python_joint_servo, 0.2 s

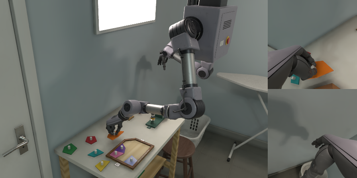R joints 3 12 110 -12 -81 41, 480 -387 1079, 6 1 -100, 78 -62 4, 96, tips 15 -12 123, 26 105 124, 5 106 125, -16 106 122, -40 102 103. L joints -29 18 106 -2 -42 31, 314 387 910, 0 0 -100, -96 -27 0, 5, tips 16 -38 124, 21 -58 126, 5 -58 125, -12 -43 56, -28 -40 51. Torso joints 666. Base. Camera -421 1202 1671, 55 -73 -41, -80 -61 2
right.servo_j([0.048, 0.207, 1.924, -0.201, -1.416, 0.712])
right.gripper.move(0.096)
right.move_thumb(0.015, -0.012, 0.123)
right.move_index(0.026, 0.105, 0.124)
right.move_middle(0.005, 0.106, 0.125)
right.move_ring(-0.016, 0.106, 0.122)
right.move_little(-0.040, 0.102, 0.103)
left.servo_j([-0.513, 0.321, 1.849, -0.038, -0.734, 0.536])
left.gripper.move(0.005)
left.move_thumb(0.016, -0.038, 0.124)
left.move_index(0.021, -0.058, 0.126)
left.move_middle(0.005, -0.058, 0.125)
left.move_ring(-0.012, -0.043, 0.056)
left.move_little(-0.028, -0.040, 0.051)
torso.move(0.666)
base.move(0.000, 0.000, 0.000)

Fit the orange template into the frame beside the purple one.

right.servo_j([0.047, 0.207, 1.924, -0.202, -1.416, 0.712])
left.servo_j([-0.639, 0.364, 1.911, 0.058, -0.631, 0.402])
left.gripper.move(0.000)
left.move_thumb(0.016, -0.044, 0.122)
left.move_index(0.021, -0.053, 0.124)
left.move_middle(0.005, -0.056, 0.124)
left.move_ring(-0.012, -0.044, 0.055)
